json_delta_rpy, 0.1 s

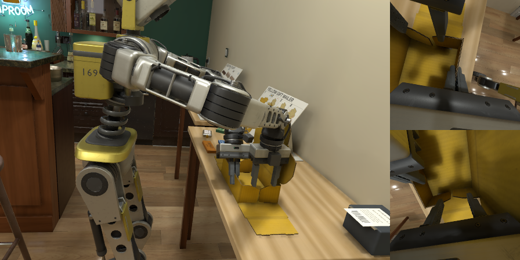R 486 -174 77, 2 0 -100, 99 14 2, 56. L 405 -124 46, 6 -48 -88, -99 -13 0, 3. Base. Camera 200 -931 480, 7 95 -32, 99 -4 11

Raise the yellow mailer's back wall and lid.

{"right": {"position": {"x": -1.0, "y": -0.1, "z": -3.0}, "grip": 0.47}, "left": {"grip": 0.00}}
